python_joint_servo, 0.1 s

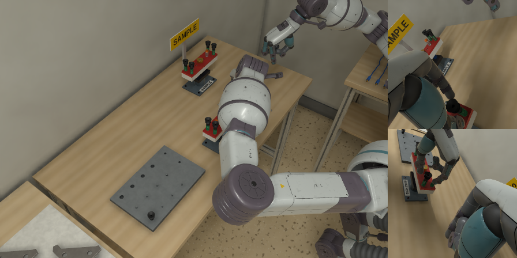R joints 126 42 -62 110 94 -80 11, 680 -36 238, 0 0 -100, 52 86 0, 0, tips 29 54 100, 26 60 154, 9 55 93. L joints -17 121 68 121 92 -58 32, 673 174 180, -1 2 -100, -85 52 1, 20, tips 22 -30 153, 23 -86 155, 9 -55 92. Torso joints 284. Camera 92 997 1123, 47 -47 -75, -71 -71 0
right.servo_j([2.204, 0.728, -1.083, 1.919, 1.633, -1.396, 0.189])
right.gripper.move(0.000)
right.move_thumb(0.029, 0.054, 0.100)
right.move_index(0.026, 0.060, 0.154)
right.move_middle(0.009, 0.055, 0.093)
left.servo_j([-0.302, 2.107, 1.188, 2.111, 1.606, -1.015, 0.552])
left.gripper.move(0.020)
left.move_thumb(0.022, -0.030, 0.153)
left.move_index(0.023, -0.086, 0.155)
left.move_middle(0.009, -0.055, 0.092)
torso.move(0.284)

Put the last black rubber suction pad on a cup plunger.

right.move_thumb(0.030, 0.055, 0.101)
right.move_index(0.026, 0.059, 0.154)
right.move_middle(0.008, 0.054, 0.093)
left.servo_j([-0.294, 2.109, 1.191, 2.107, 1.617, -1.021, 0.548])
left.gripper.move(0.021)
left.move_index(0.023, -0.085, 0.155)
left.move_middle(0.009, -0.055, 0.093)
